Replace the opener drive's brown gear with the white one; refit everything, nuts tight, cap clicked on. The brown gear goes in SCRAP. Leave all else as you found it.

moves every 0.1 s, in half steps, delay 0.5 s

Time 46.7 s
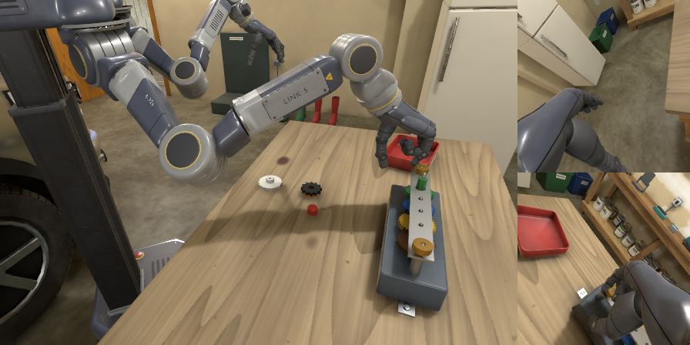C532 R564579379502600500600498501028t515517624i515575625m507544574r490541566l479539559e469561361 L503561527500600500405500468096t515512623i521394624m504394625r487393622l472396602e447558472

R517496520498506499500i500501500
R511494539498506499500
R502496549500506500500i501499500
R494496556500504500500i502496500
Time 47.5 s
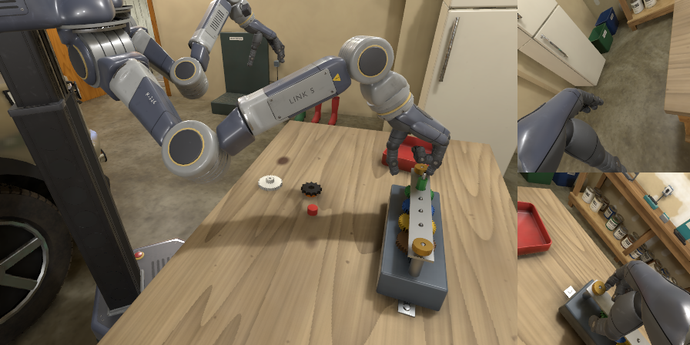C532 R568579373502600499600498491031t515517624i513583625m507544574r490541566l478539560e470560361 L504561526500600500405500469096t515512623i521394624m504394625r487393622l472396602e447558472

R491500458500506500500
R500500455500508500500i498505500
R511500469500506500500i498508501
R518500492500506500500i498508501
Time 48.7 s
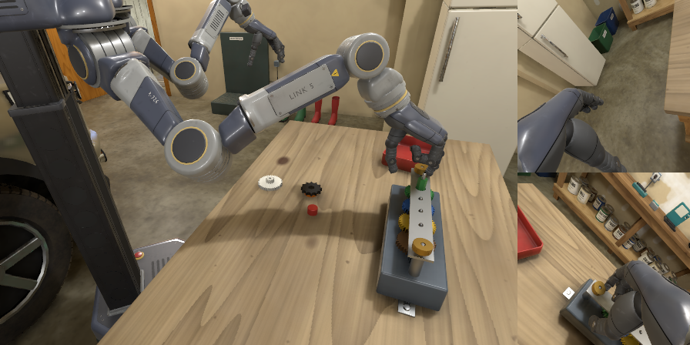C532 R568580374501600500597498477030t515517624i513581625m507544574r490541566l478539560e471560362 L503561526500600500405500469096t515512623i521394624m504394625r487393622l472396602e447558472

Ri503488499
Ri502486499
R493498523500500500500i502485499
R491498540i502484499
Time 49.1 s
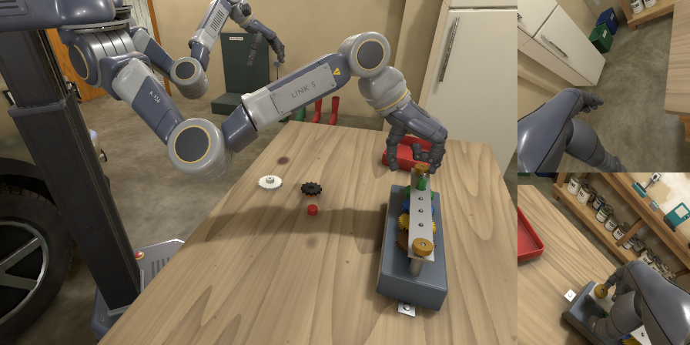C532 R568579375502600500597498477031t515517624i513583625m507544574r490541566l478539560e472560363 L503561526500600500405500468096t515512623i521394624m504394625r487393622l472396602e447558472

R486498541500500500500i502482498
R477498520500504500500i501484498
R474498493i499501500e486504488
R477500472500504500500i498509501
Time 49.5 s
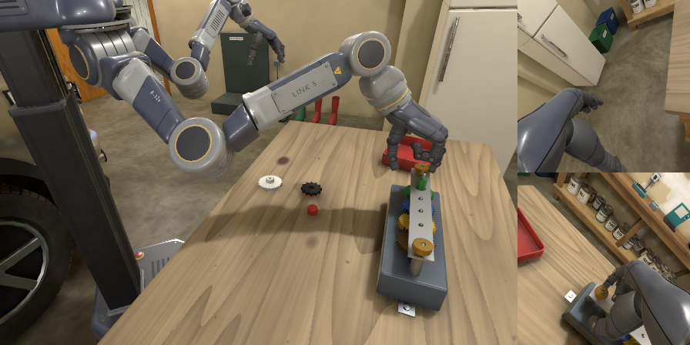C532 R569579375502600499597498477031t515517624i515582626m507544574r490541566l478539560e472560363 L504561526500600500405500468096t515512623i521394624m504394625r487393622l472396602e447558472

R483500461500504500500i498510501
R493498459500504500500i499508501
R503498466i498510501
R516500485500504500500i498510501
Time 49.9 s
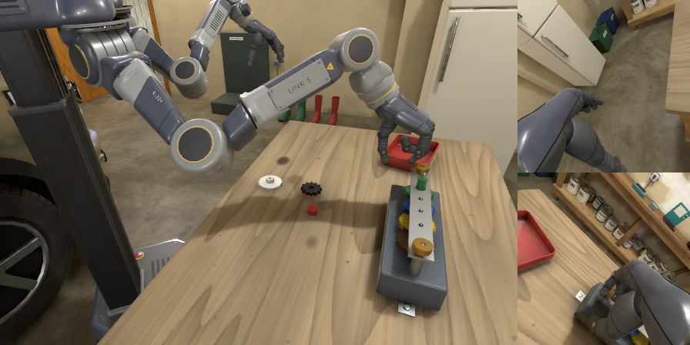C532 R566579381502600499597498476023t515517624i517565624m507544574r490541566l478539560e472561365 L503561527500600500405500468096t515512623i521394624m504394625r487393622l472396602e447558472

R521498510500504500500i500502500
R521496531500504500500i500499500
R513496543500504500500
R507496553500502500500i502497500
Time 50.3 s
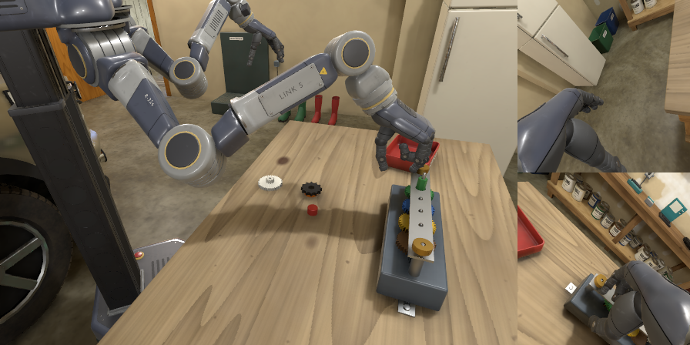C532 R563579373502600499596498473026t515517624i516573625m507544574r490541566l478539560e469562361 L503561527500600500405500468096t515512623i521394624m504394625r487393622l472396602e446558472

R493496547500502500500i503491500
R481496525500504500500i503488499
R471498496
R473498474500502500500i499500500e482506481
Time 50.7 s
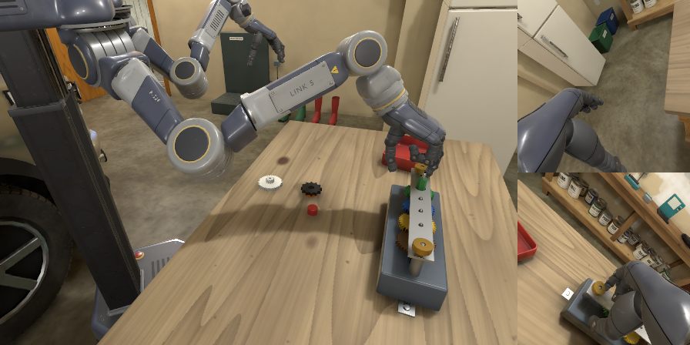C532 R568579374502600499595498469031t515517624i513581625m507544574r490541566l478539560e472560363 L503561526500600500405500469096t515512623i521394624m504394625r487393622l472396602e446558472

R480500462500504500500e483500480
R490500454500506500500i498505501
R502500462500506500500i498508501
R514502481i499509501
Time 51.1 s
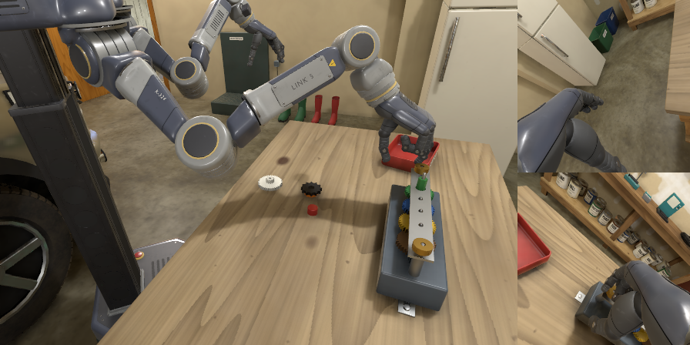C532 R567579382502600499594498467027t515517624i516574625m507544574r490541566l478539560e474560366 L503561527500600500405500468096t515512623i521394624m504394625r487393622l472396602e446558472

R522498508500504500500i500503500
R522496530i500499500
R516496543498504499500
R511496552500502500500
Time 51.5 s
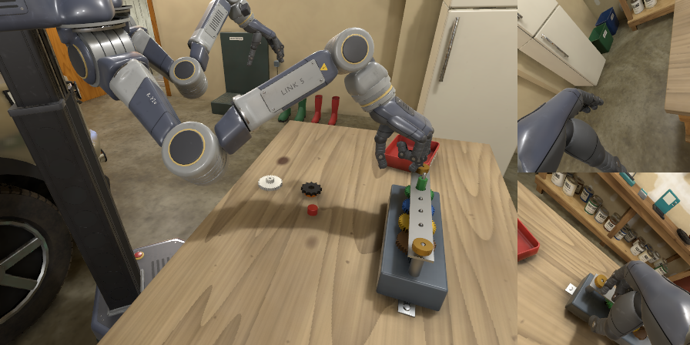C532 R563579374502600500593498464026t515517624i515573625m507544574r490541566l478539560e470561362 L503561527500600500405500468096t515512623i521394624m504394625r487393622l472396602e446558472

R498496546500502500500i503491500
R482496530500504500500i503488499
R472498499
R470498477500502500500i500499500
